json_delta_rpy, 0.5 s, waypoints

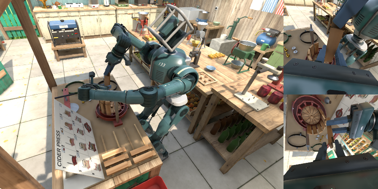R 463 9 387, 47 -14 -87, 68 69 25, 27. L 483 32 308, -64 -65 -41, -72 70 2, 29. Base. Camera 621 760 846, -36 -68 -64, -90 43 5

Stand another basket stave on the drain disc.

{"right": {"position": {"x": -0.2, "y": 0.0, "z": 0.0}, "grip": 0.00}, "left": {"position": {"x": 0.0, "y": 0.0, "z": 0.1}, "grip": 0.18}, "base": {"forward": -0.1, "left": 0.0, "turn_left": 0.0}}
